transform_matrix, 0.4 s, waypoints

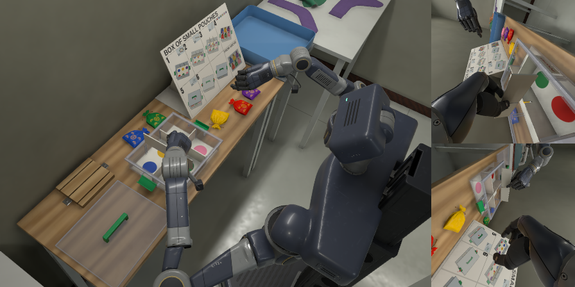R 500 -259 193, 82 -7 -57, 8 100 0, 25, tips 15 19 124, 15 74 125, 6 44 74, -10 40 66, -22 39 60. L 537 93 121, 62 -8 -78, -3 99 -12, 0, tips 16 -41 124, 17 -54 125, 6 -45 63, -10 -43 56, -22 -42 51. Base. Camera 97 636 1086, 28 -54 -79, -83 -55 9
right matrix: -0.570 0.083 0.818 0.500 0.047 0.997 -0.068 -0.259 -0.820 0.000 -0.572 0.193; gripper: 0.025; thumb: 0.015 0.019 0.124; index: 0.015 0.074 0.125; middle: 0.006 0.044 0.074; ring: -0.010 0.040 0.066; little: -0.022 0.039 0.060
left matrix: -0.787 -0.026 0.616 0.537 -0.095 0.992 -0.079 0.093 -0.610 -0.121 -0.783 0.121; gripper: 0.000; thumb: 0.016 -0.041 0.124; index: 0.017 -0.054 0.125; middle: 0.006 -0.045 0.063; ring: -0.010 -0.043 0.056; little: -0.022 -0.042 0.051
base: 0.000 0.000 0.000

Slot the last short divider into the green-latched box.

right matrix: -0.570 0.083 0.818 0.499 0.048 0.997 -0.068 -0.259 -0.820 0.000 -0.572 0.193; gripper: 0.024; middle: 0.006 0.043 0.075; little: -0.021 0.039 0.060
left matrix: -0.782 -0.035 0.622 0.539 -0.100 0.993 -0.070 0.093 -0.615 -0.117 -0.780 0.112; thumb: 0.017 -0.050 0.121; index: 0.018 -0.045 0.122; little: -0.021 -0.042 0.051
